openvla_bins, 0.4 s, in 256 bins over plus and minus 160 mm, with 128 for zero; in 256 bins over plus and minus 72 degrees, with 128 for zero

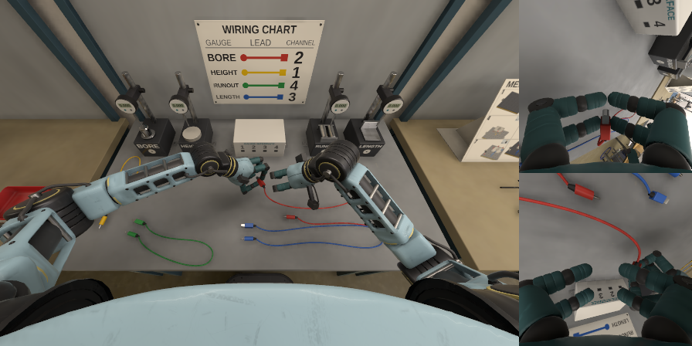R 79 30 578, -36 25 90, -92 10 -39, 29, tips 19 -22 109, 19 23 109, -19 23 109, -19 -23 109. L 4 17 631, 63 23 74, 64 -70 -32, 0, tips 19 10 105, 19 -7 104, -19 -12 107, -19 12 107. Base. Head 0 57. Camera 618, 0 -54 -84

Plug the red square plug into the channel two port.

98 129 123 116 107 139 65 128 128 128 128 128 128 128 128 128 128 128 128 123 122 127 136 134 130 1 128 128 128 128 128 128 128 128 128 128 128 128 128 128 128 128 128
